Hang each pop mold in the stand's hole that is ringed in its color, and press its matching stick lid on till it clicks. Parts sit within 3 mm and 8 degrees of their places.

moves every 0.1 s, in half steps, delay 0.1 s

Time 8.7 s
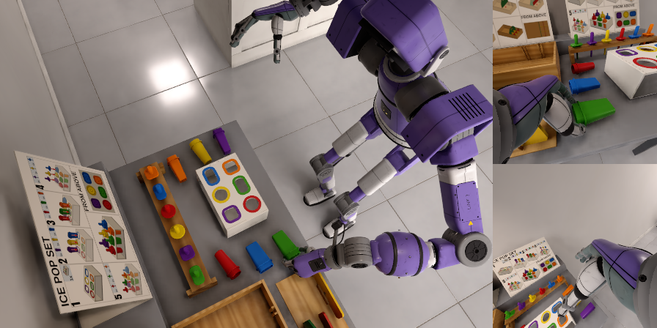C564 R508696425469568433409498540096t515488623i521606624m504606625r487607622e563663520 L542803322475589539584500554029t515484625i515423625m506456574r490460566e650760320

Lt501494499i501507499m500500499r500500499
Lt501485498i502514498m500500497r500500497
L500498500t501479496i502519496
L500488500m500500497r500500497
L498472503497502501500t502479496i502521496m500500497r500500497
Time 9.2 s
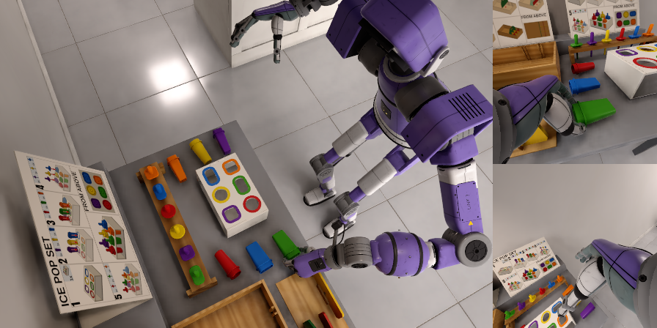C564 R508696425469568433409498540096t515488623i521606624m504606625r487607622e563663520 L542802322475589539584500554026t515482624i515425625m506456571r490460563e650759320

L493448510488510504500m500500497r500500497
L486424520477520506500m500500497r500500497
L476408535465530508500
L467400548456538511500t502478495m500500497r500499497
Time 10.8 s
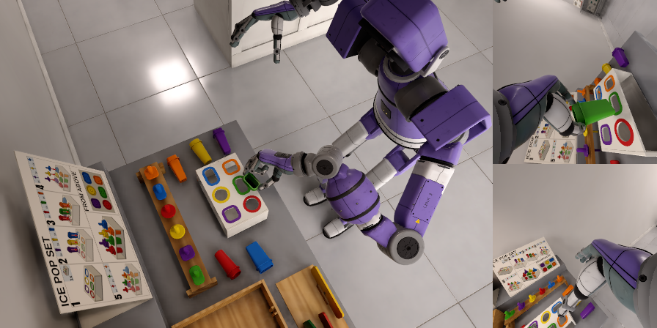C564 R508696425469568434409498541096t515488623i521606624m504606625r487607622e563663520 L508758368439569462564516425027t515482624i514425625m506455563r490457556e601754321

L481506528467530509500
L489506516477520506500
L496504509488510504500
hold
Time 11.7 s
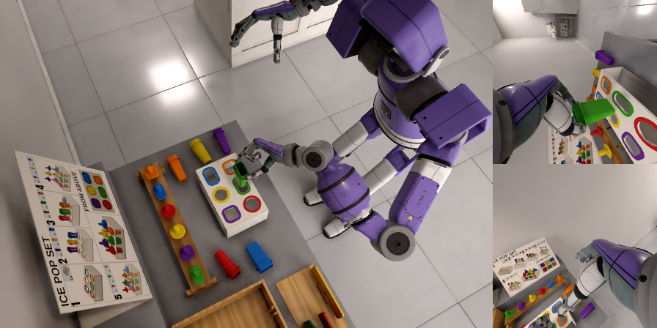C564 R508696425469568433409498540096t515488623i521606624m504606625r487607622e563663520 L504760373427556461547500412027t515482624i514425625m506455563r490457556e599753321

L502552501
L503562502
L504568501
L502564501
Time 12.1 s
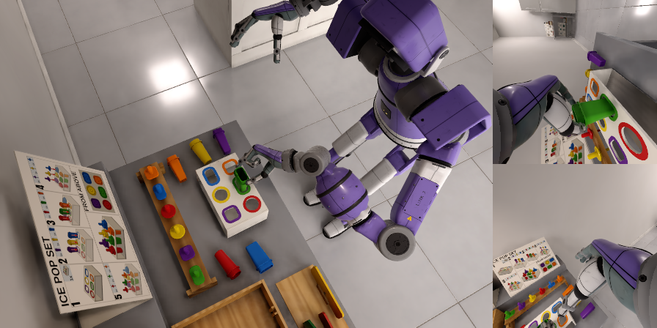C564 R508696425469568433409498540096t515488623i521606624m504606625r487607622e563663520 L504772374428557460548499412027t515482624i514425625m506455563r490457556e603760323

L500556500t500479495
L500544500
L500528500
L500516500
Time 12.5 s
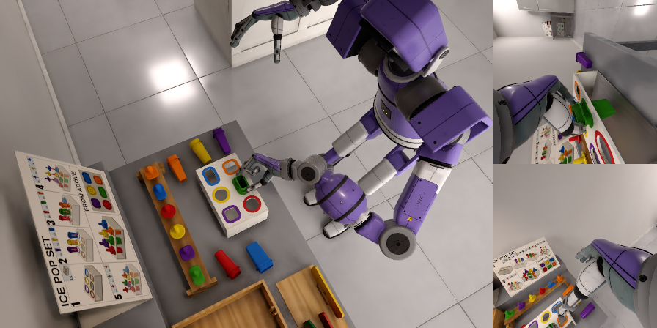C564 R508696425469568433409498540096t515488623i521606624m504606625r487607622e563663520 L504783374428556460548499412027t514482624i514425625m506455563r490457556e606764325

L500512500e498498499
Le497494498
hold
hold
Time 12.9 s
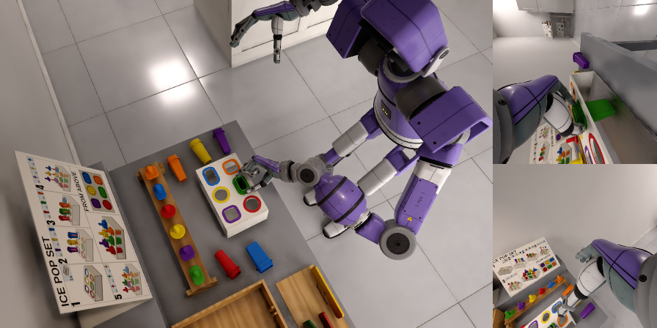C564 R508696425469568433409498540096t515488623i521606624m504606625r487607622e563663520 L504785374428556460548499412027t514482624i514425625m506455563r490457556e606764325

hold
Lt502484497i503515497
Lt501494499i501505499
Lt500501500i500499500
Lt500501500
Lt500502500i500499500
Lt500502500i500498500
Lt500505500i500495500m500500502r500501502
Lt501506500i500493500m500501506r500501505
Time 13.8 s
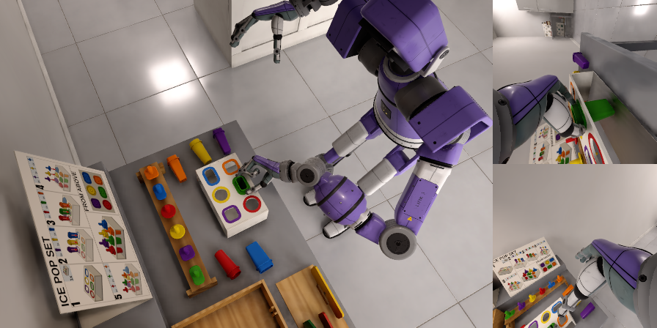C564 R508696425469568433409498540096t515488623i521606624m504606625r487607622e563663520 L504785374428556460548499412032t513485624i514422625m506455563r490457556e606764325

Lm500502507r500503506
Li501498500m500501507r500502506
L500498500t501501500m500500505r500501505
L500490500m500499504
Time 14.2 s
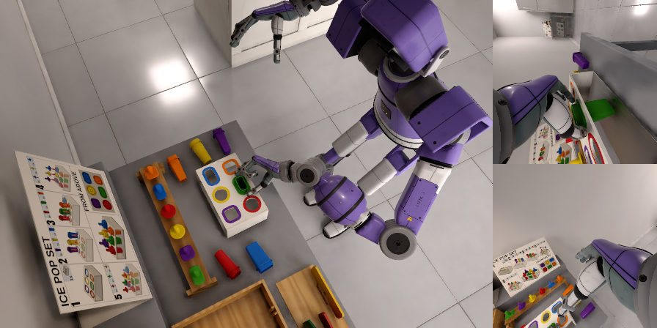C564 R508696425469568433409498540096t515488623i521606624m504606625r487607622e563663520 L504785374428556460548499412039t514491624i515416625m506457571r490460563e606764325

L501478498501498498500r500500502
L502468494507492497500m500500501
L502464487512484496500
L503468475523472494500
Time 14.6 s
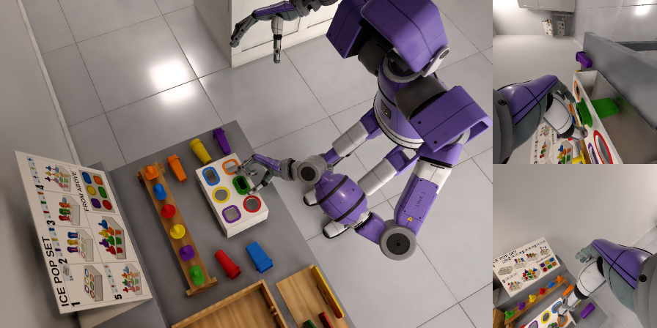C564 R508696425469568433409498540096t515488623i521606624m504606625r487607622e563663520 L505780373430559459552502414040t515491624i515416625m506456574r490460566e605762324

L507478461533462491500
L510486446538454490500
L513496436541450490500
L514504427541450490500
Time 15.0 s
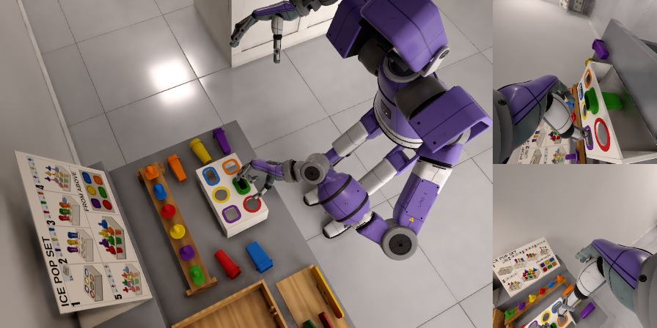C564 R508696425469568433409498540096t515488623i521606624m504606625r487607622e563663520 L507776363448574458575517436040t515491624i515416625m506457574r490460566e607765325

L516510421541450490500
L517516419541450490500
L519522413541448490500
L518524415541450490500
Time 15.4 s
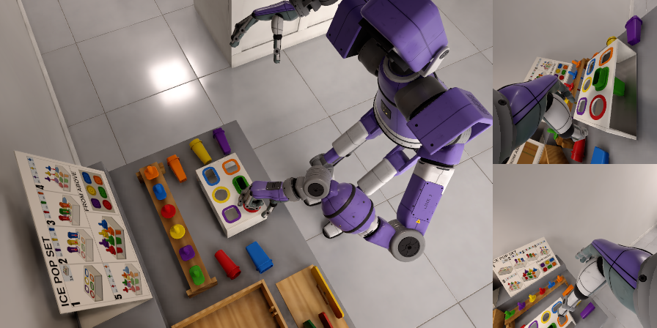C564 R508696425469568433409498540096t515488623i521606624m504606625r487607622e563663520 L511779346469590469594524477040t515491624i515416625m506457574r490460566e613767324

L516528417541450490500
L516532421541450490500
L517536427541450490500
L514536437538452490500
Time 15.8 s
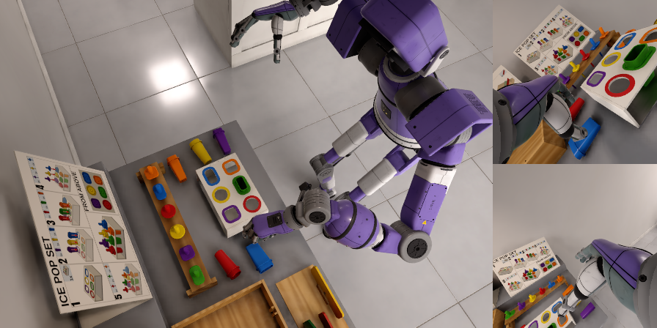C564 R508696425469568433409498540096t515488623i521606624m504606625r487607622e563663520 L516786328485599491596516521040t515491624i515416625m506457574r490460566e616768325

L512534448536456491500
L508526464526466494500e496500502
L505516479515478496500
L502508490508490498500
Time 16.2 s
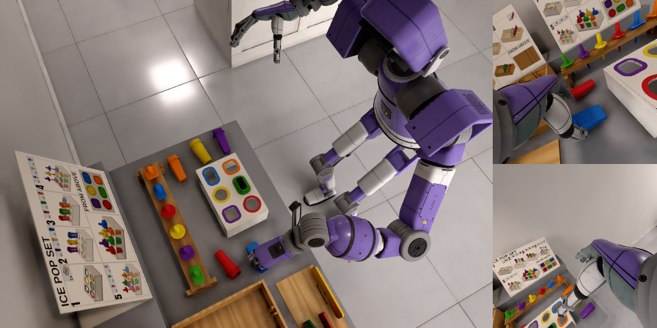C564 R508696425469568433409498540096t515488623i521606624m504606625r487607622e563663520 L518793319491599512586502551040t515491624i515416625m506457574r490460566e615769326

L499502497
hold
hold
L500508500t500498500i500502500
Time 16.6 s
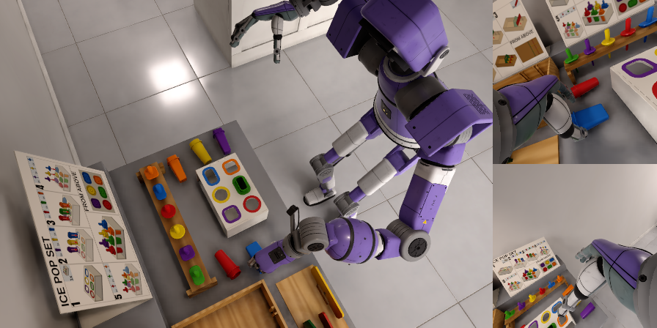C564 R508696425469568433409498540096t515488623i521606624m504606625r487607622e563663520 L518794318491599514585500553040t515491624i515416625m506457574r490460566e615769326

L500516500t500495500i500505500
L500528500t500498500i500501500
L500534500
L500536500
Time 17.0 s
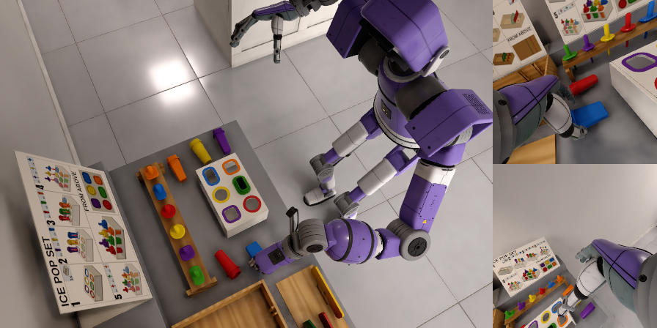C564 R508696425469568434409498540096t515488623i521606624m504606625r487607622e563663520 L518799318491599514585500553036t515488624i515418625m506457574r490460566e616770327

L500530500
L500520500
L500514500
hold
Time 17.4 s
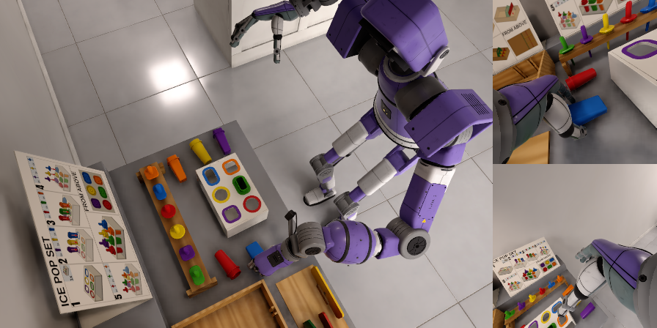C564 R508696425469568433409498540096t515488623i521606624m504606625r487607622e563663520 L518804318491599514585500553036t515488624i515418625m506457574r490460566e617772328

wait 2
Lt500496500i500505500
hold
Lt500496500i500505500
Lt500496500i500505500
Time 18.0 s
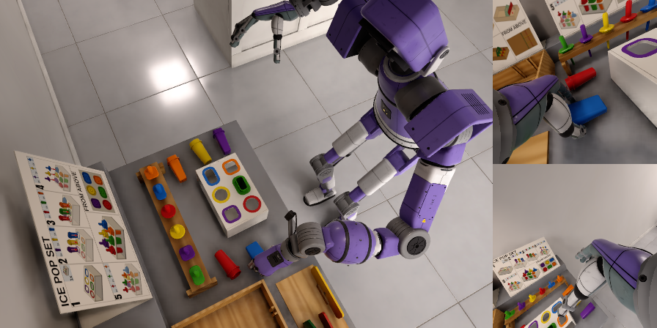C564 R508696425469568433409498540096t515488623i521606624m504606625r487607622e563663520 L518804318491599514585500553031t515485624i515422625m506457574r490460566e617772328

Li500505500
Lt500501500i500501500
Lt500495500i500505500m500500499r500500499
Lt501490499i501509499m500500497r500500497
Lt501486498i501512498
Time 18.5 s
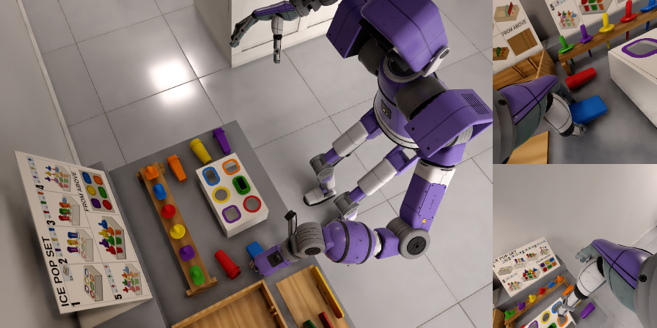C564 R508696425469568433409498540096t515488623i521606624m504606625r487607622e563663520 L518804318491599514585500553028t515483624i515425626m506457573r490460564e617772328

Lm500500497r500500497
L502498501t501486498i502514497m500500497r500500497
L507496505m500500497r500500497
L511496505m500500497r500500497
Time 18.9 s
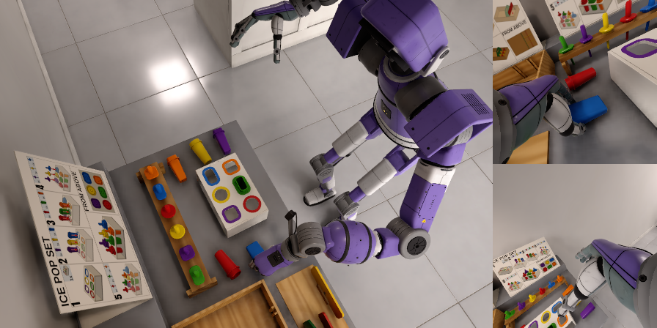C564 R508696425469568433409498540096t515488623i521606624m504606625r487607622e563663520 L519804319491599514585500553027t515483624i516426625m506456569r490460560e618772328

L514498507m500500497r500499497
L513502506
L509506504i501513498m500500497r500499498
L505504503
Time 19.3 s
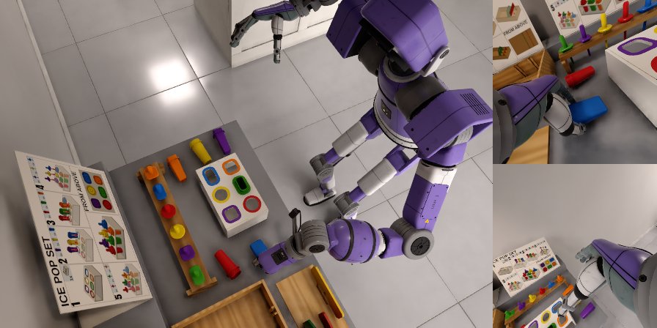C564 R508696425469568433409498540096t515488623i521606624m504606625r487607622e563663520 L521804320491599514585500553027t515483624i516426625m506456565r490459557e620772328

hold
Lm500499499r500499499
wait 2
Lt500493499i500507499
Lt499500500i500501500m500501500
Lt500501500i500499500
Lt500501500i500498500
Lt500502500i500498500
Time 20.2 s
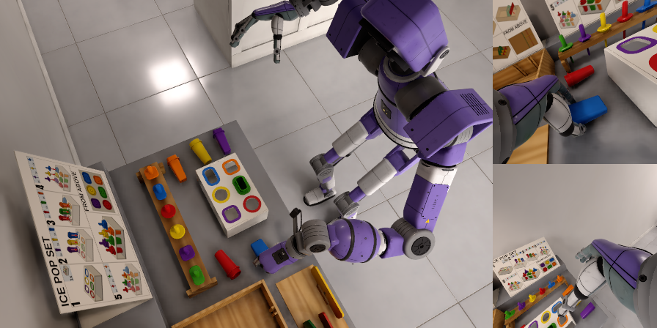C564 R508696425469568433409498540096t515488623i521606624m504606625r487607622e563663520 L522804320491599514585500553030t515485624i515423626m506456563r490458556e621773328

Lt500503500i500497500
Lt500506500i500494500m500500504r500501504
Lt500504500m500500506r500501505
Lt500502500m500500506r500501506
Lm500500506r500501506
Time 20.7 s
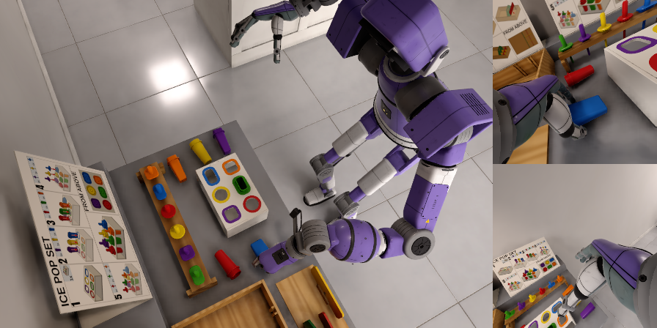C564 R508696425469568433409498540096t515488623i521606624m504606625r487607622e563663520 L522804320491599514585500553038t515490624i515417626m506457569r490459561e621773328

L500494500m500500505
L500484500r500500503
L503470495508500503500
L506458487518500510500
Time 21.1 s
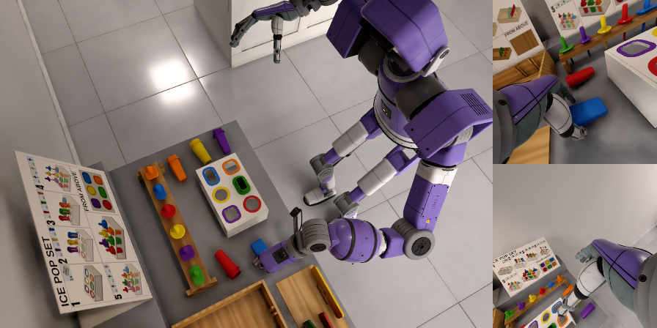C564 R508696425469568433409498540096t515488623i521606624m504606625r487607622e563663520 L522801320490598516585500553038t515490624i515417626m506457574r490460566e621772327

L511456481526500518500
L517470475537500523500
L518486471539500525500
L513498477531500519500
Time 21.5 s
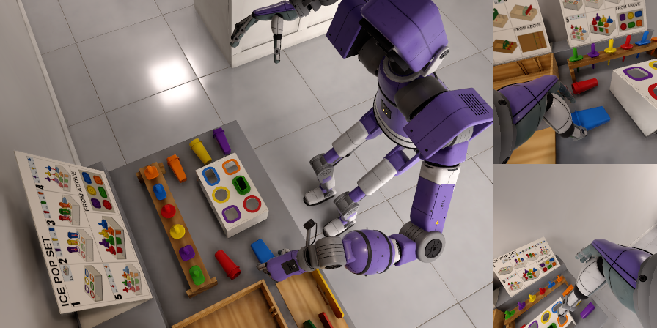C564 R508696425469568433409498540096t515488623i521606624m504606625r487607622e563663520 L524794316476589540585500553038t515490624i515417626m506457574r490459566e628770325

L507502486520498514500
L503502495508498506500
hold
hold
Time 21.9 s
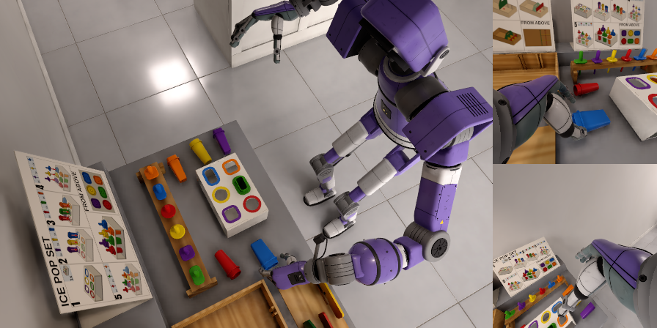C564 R508696425469568433409498540096t515488623i521606624m504606625r487607622e563663520 L525794314470583547585500553038t515490624i515417626m506457574r490459566e630771326

L500512500
L500524500
L502536501500502500500
L502542501
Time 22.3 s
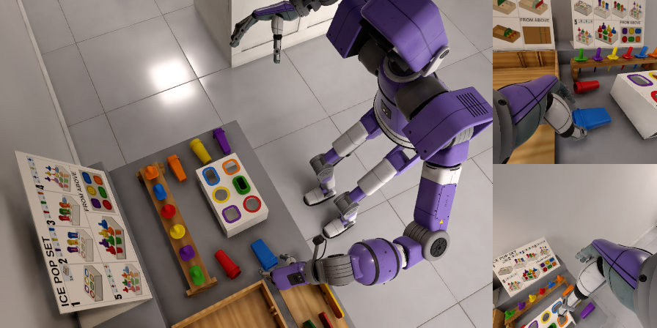C564 R508696425469568433409498540096t515488623i521606624m504606625r487607622e563663520 L525798314471583547585500553038t515490624i515417626m506457574r490459566e630773327

L502534501
L500522500
L500510500
hold
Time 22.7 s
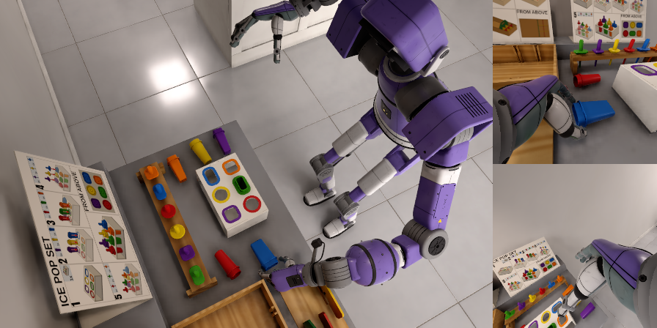C564 R508696425469568433409498540096t515488623i521606624m504606625r487607622e563663520 L526804314471583547585500553038t515490624i515417626m506457574r490459566e630774329

hold
Lt500498500i499502500
Lt500495500i499504500
Li500504500
Lt500496500i500505500
Lt500496500i500506500
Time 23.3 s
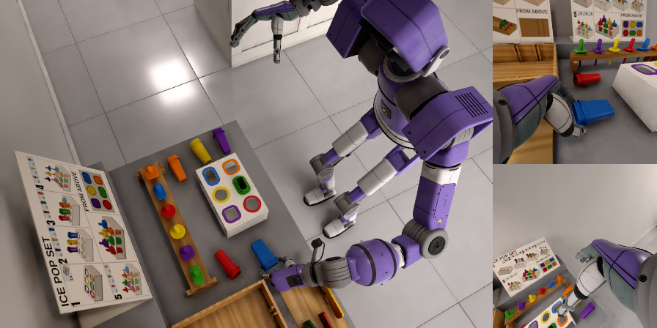C564 R508696425469568433409498540096t515488623i521606624m504606625r487607622e563663520 L526804314471583547585500553032t515486624i515421626m506457574r490459566e631774329

Lt500496500i500506500
Lt501500500i500502500
Lt501492499i501509498m500500499r500500499
Lt501484497i502516496m500500497r500500497
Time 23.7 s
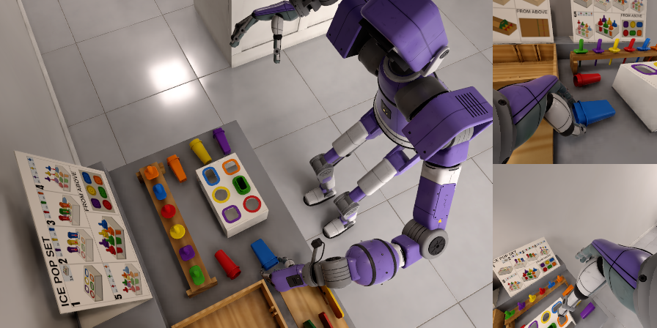C564 R508696425469568433409498540096t515488623i521606624m504606625r487607622e563663520 L526804314471583547585500553029t515484625i515425626m506457573r490459566e631774329

Lt501479496i503520495m500500497
L500498500m500500497r500500497
L499488502t501479496i502520496m500500497r500500497
L498474503497502501500m500500497r500500497
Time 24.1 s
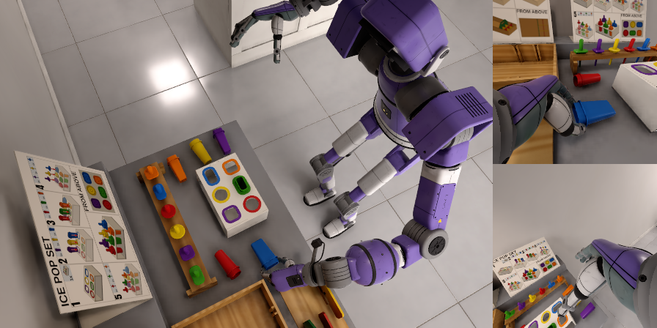C564 R508696425469568433409498540096t515488623i521606624m504606625r487607622e563663520 L526803314471583547585500553027t515483624i515426625m506457569r490459562e630774328

L495450507492506502500m500500497r500500497
L490426515485512504500
L482406526477520506500m500500497r500499497
L475398536470528508500
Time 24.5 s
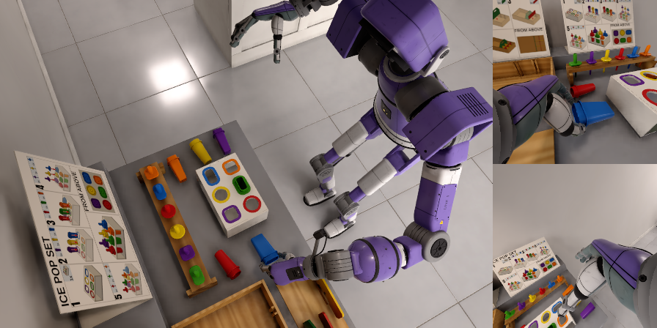C564 R508696425469568433409498540096t515488623i521606624m504606625r487607622e563663520 L523788318472587540589508544027t515483624i514426625m506457566r490459558e628770325

L468398546464532509500
L463404557462534510500m500499498r499499499
L454414570458538512500
L447424580455540512500
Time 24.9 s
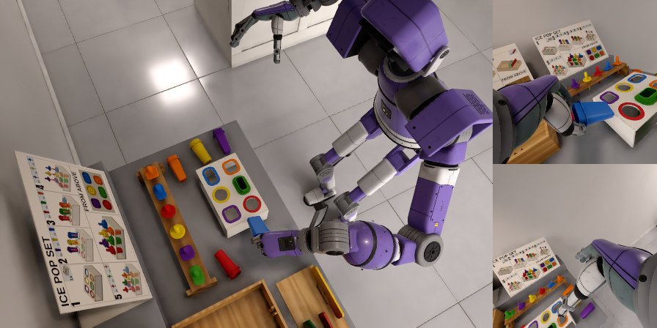C564 R508696425469568434409497541096t515488623i521606624m504606625r487607622e563663520 L515767329473594519596525514027t515483624i514426625m506456563r489458556e617763321

L444442585452540513500
L440456590452540513500
L438470596452542513500
L437482598451544515500
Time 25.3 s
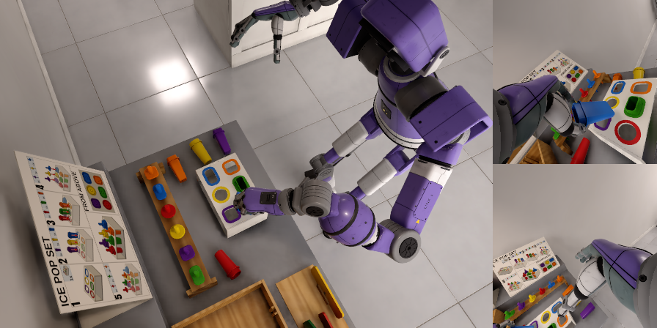C564 R508696425469568434409497541096t515488623i521606624m504606625r487607622e563663520 L502756348466594493591531474027t515483624i514426625m506456563r489458556e600758324

L439494594451544515500
L443502589451542515500
L447512583451542515500
L452516576451542515500
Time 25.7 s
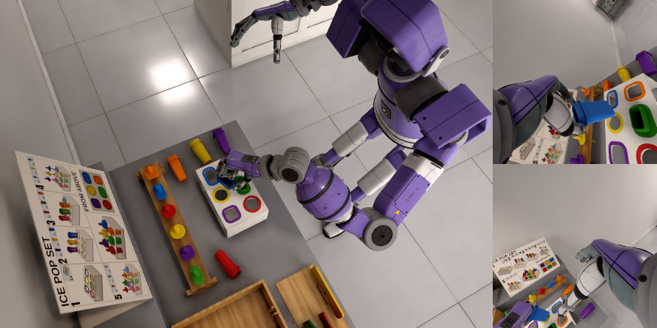C564 R508696425469568434409498541096t515488623i521606624m504606625r487607622e563663520 L488756367450582473573522435027t515483624i514426625m506456563r489458556e586754331

L458516564455540512500
L467516550459536510500
L479512534467528509500
L487508523478520507500
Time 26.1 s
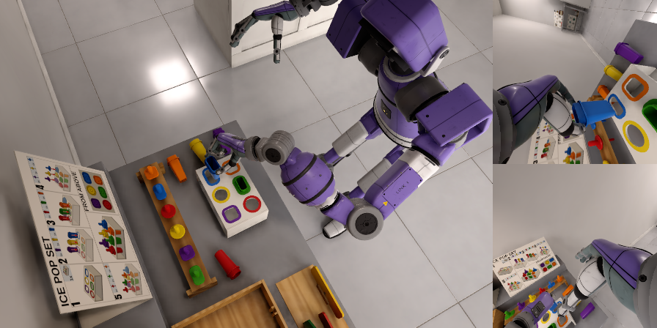C564 R508696425469568434409498541096t515488623i521606624m504606625r487607622e563663520 L480759379435567464551503414027t515483624i514426625m506456563r489458556e579751335

L495504511491510503500
hold
hold
hold
L500512500
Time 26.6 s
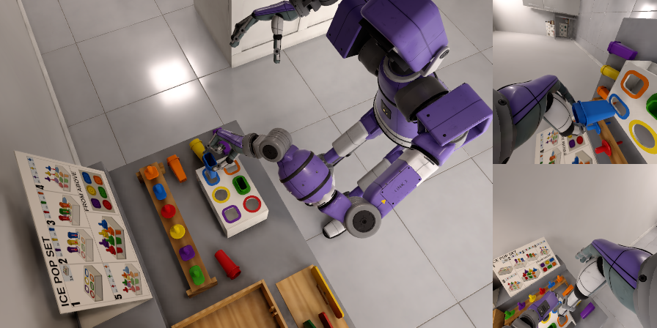C564 R508696425469568433409498540096t515488623i521606624m504606625r487607622e563663520 L480759380433565464547500412027t515483624i514426625m506456563r489458556e578751335

L500528500
L498548499498498499500
L499566502499498497500
L501574503
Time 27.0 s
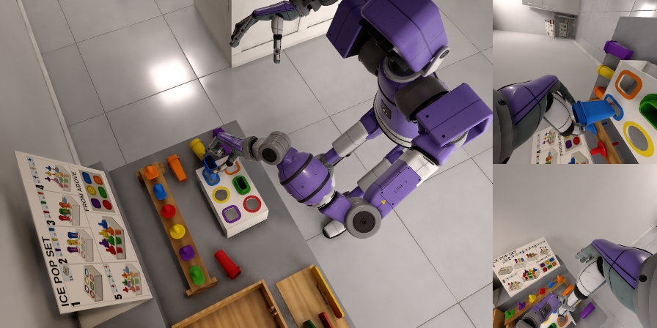C564 R508696425469568433409498540096t515488623i521606624m504606625r487607622e563663520 L479767380434565463548499412027t515483624i514426625m506456563r489458556e580755337

L500572500
L501562498
L500544500
L500526500
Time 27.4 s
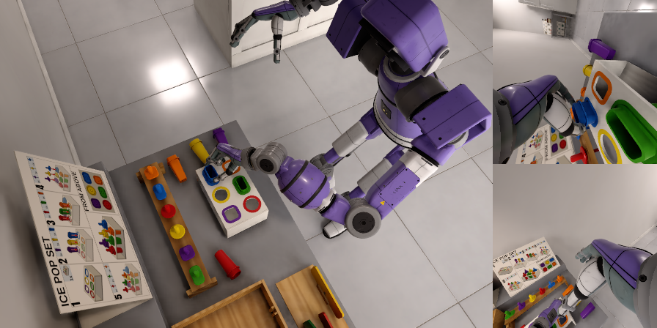C564 R508696425469568434409498540096t515488623i521606624m504606625r487607622e563663520 L479782380434566463548499412027t515483624i514426625m506456563r489458556e583761339

L500516500
hold
hold
hold
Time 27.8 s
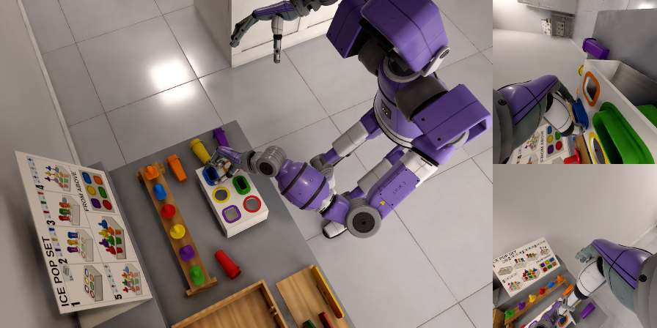C564 R508696425469568433409498540096t515488623i521606624m504606625r487607622e563663520 L479784380434565463548499412030t514485624i515424625m506456563r489458556e584762339

Lt501489498i502511498
Lt501500500i501500500
Lt500501500i500499500
Lt500501500i500499500
L500502500t500502500i500498500
Lt500502500i500498500
Lt501507500i500492500m500501504r500501504
Lt501505500m500500506r501502506
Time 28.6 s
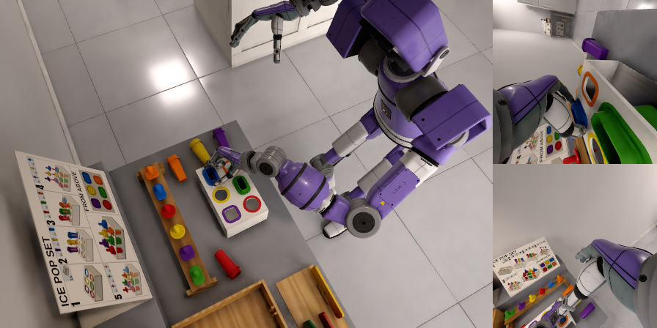C564 R508696425469568433409498540096t515488623i521606624m504606625r487607622e563663520 L479785380434566463548499412035t514488624i514420626m506456564r489458557e584762339

Lm500500506r501502506
Lm500500506r500501505
L500494500m500501505r500500504
L500484500i501500500
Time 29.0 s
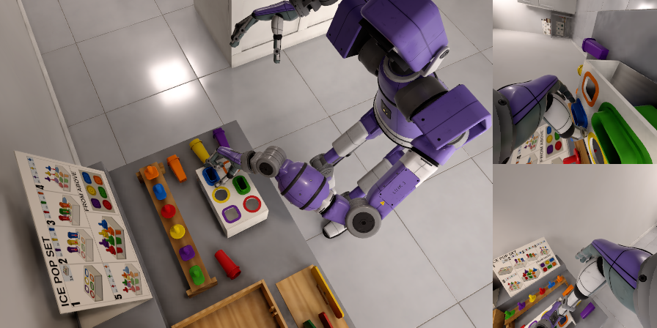C564 R508696425469568433409498540096t515488623i521606624m504606625r487607622e563663520 L479784380434566463548499412040t515491624i514415625m506457572r490460565e584762339

L501474496503496499500m500500502
L502466490506488499500
L503462478514476497500
L505466462522462496500
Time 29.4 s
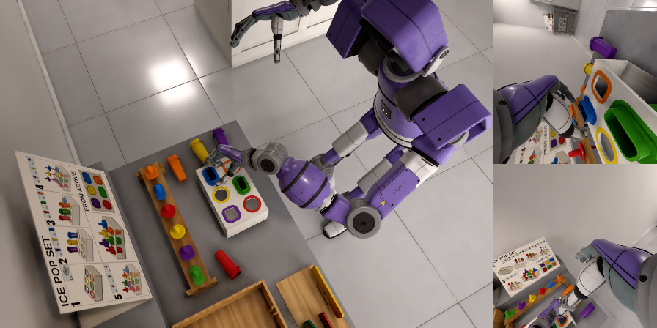C564 R508696425469568433409498540096t515488623i521606624m504606625r487607622e563663520 L480777378438568461556503417040t515491624i515415625m506457574r490460566e583761339

L509476445528450495500
L511484432531446494500
L513490419533442494500
L515496408533440494500e511506495
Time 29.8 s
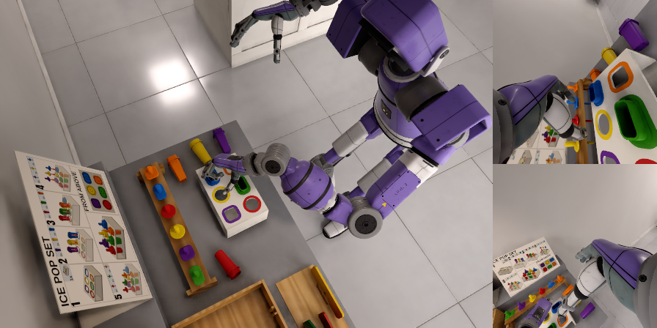C564 R508696425469568433409498540096t515488623i521606624m504606625r487607622e563663520 L483774363458580458584516448040t515491624i515415625m506457574r490460566e585764339

L516502404533442494500
L515508401532442493500
L517516402532444493500
L516522404531444494500
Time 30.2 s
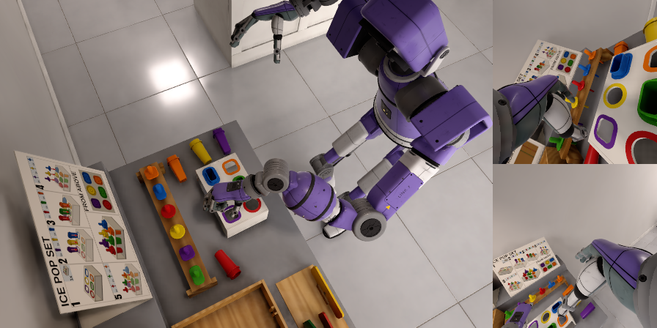C564 R508696425469568433409498540096t515488623i521606624m504606625r487607622e563663520 L487776341480592467598519494040t515491624i515415625m506457574r490460566e587764338

L516530407531442494500
L514540413532442493500
L513548421532444493500
L511550435528450495500
